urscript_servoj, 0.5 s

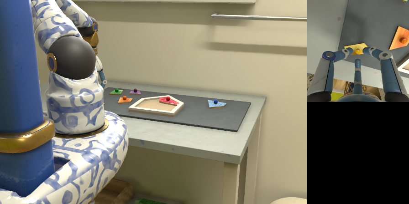R joints -64 53 -52 99 50 55 89, 485 227 829, -1 0 -100, -13 -99 0, 29, tips 0 -22 147, 20 11 146, -20 11 147. Torso joints 500. Base. Camera -668 -524 1240, 87 38 -31, 39 -92 -1
servoj([-1.1215, 0.9167, -0.9124, 1.7262, 0.8699, 0.9667, 1.5598])
rq_move(203)
set_thumb([0.000, -0.022, 0.147])
set_index([0.020, 0.011, 0.146])
set_middle([-0.020, 0.011, 0.147])
set_torso([0.500])
set_base([0.000, 0.000, 0.0000])

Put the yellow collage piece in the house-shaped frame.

servoj([-1.1130, 0.9194, -0.8973, 1.7376, 0.8884, 0.9474, 1.5489])
set_index([0.020, 0.011, 0.147])
set_middle([-0.020, 0.012, 0.147])
